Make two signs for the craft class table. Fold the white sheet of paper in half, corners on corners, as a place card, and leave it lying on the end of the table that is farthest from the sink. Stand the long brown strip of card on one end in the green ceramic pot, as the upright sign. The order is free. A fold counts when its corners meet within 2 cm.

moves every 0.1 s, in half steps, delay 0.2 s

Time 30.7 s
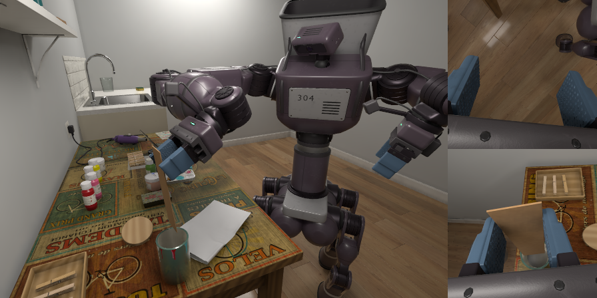C521 R470547347428549451444500583042e454522442 L591561375466591525558500581084e691533371

R495582496
R493580497
R495576496
R495566496
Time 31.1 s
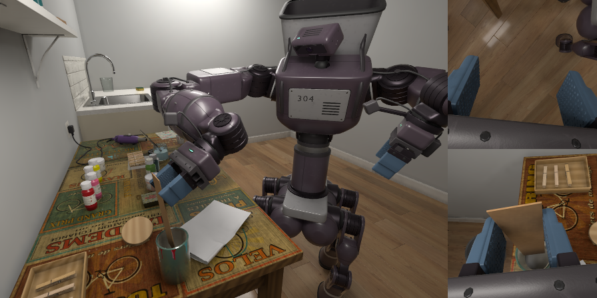C521 R468561347428550451444500583042e455529441 L591561375466591525558500581084e691534371

R495546496
R496532498
hold
R500508500
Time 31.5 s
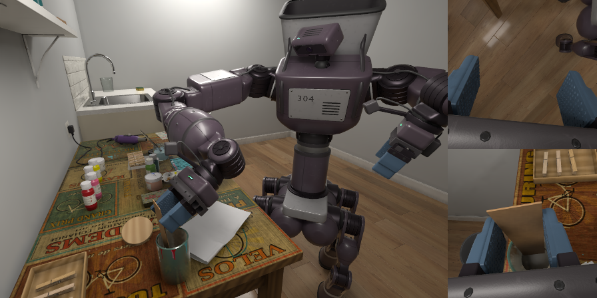C521 R467575346428550451444500583042e456536441 L590561375466591525558500581084e691534371

hold
hold
R500504500500500500505
hold
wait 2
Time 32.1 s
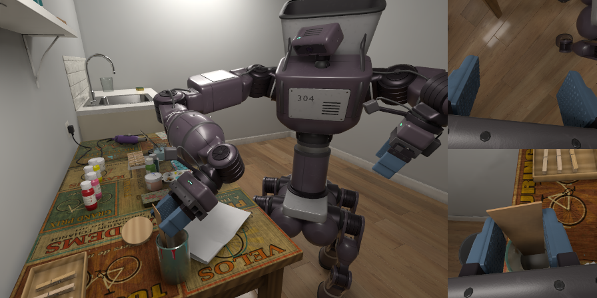C521 R467576346428549451444500583042e456537441 L591561375466591525558500581084e691534371

hold
R500496500
hold
hold
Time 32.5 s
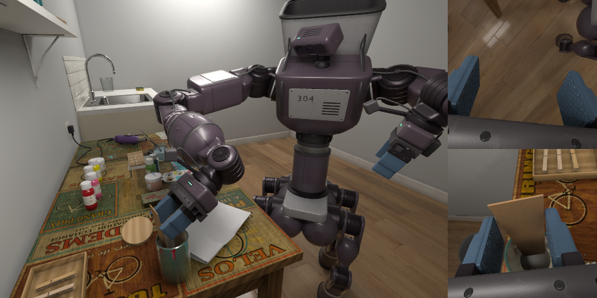C521 R467577346428549451444500583047e456537441 L591561375466591525558500581084e691534371

hold
R509490506500500500534e500488500
R520480513
R536464526
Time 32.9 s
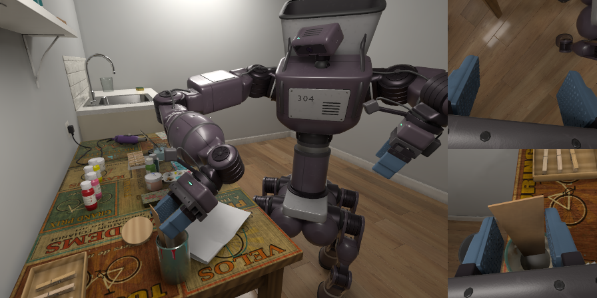C521 R467577346428549451444500583047e456537441 L591561375466591525558500581084e691534371

R549456535
R559442538e497454495
R564434542e501430487
R562432543e505418485
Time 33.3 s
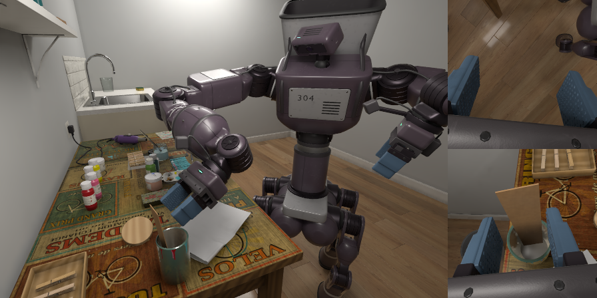C521 R473571350428549451444500583056e456533441 L590561375466591525558500581084e691533371

R555440540e510422486
R542454527e513432487
R529466519e511446491
R515484512e506470494
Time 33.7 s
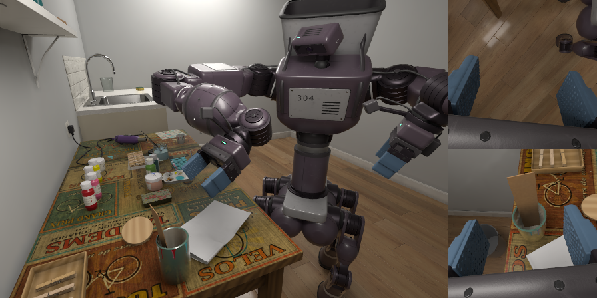C521 R485558358428549451444500583081e456519439 L591561375466591525558500581084e691534371

Re502488496
hold
hold
hold
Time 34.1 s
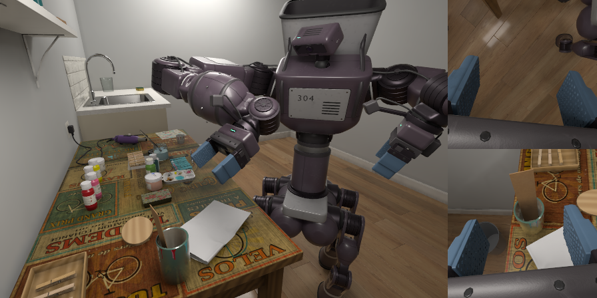C521 R489554361428549451444500583081e458512437 L591561375466591525558500581084e691534371

R500500500
hold
hold
hold
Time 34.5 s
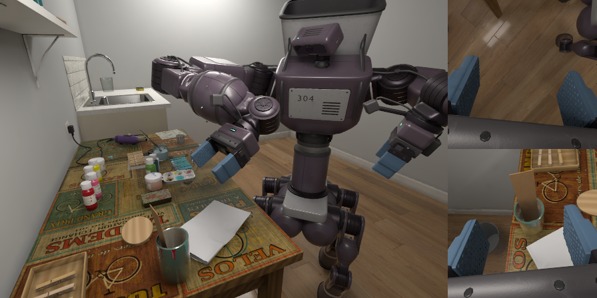C521 R489554361428549451444500583081e458512437 L591561375466591525558500581084e691534371

hold
hold
hold
hold
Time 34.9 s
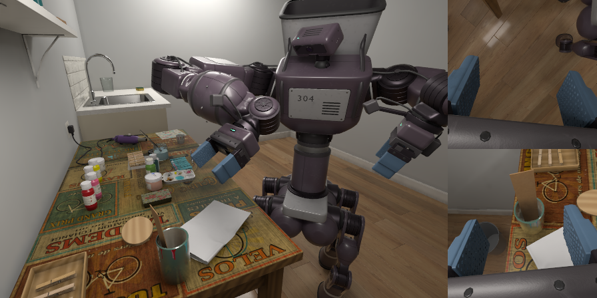C521 R489554361428549451444500583081e458512437 L591561375466591525558500581084e691534371

hold
hold
hold
hold
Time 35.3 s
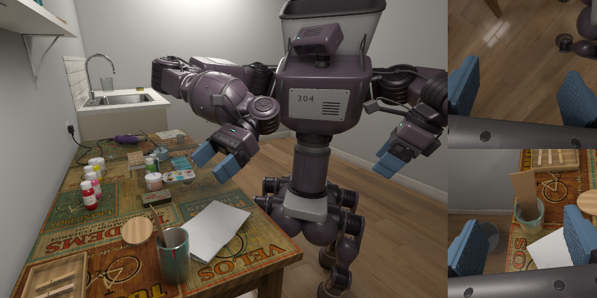C521 R489554361428550451444500583081e458512437 L591561375466591525558500581084e691534371

done
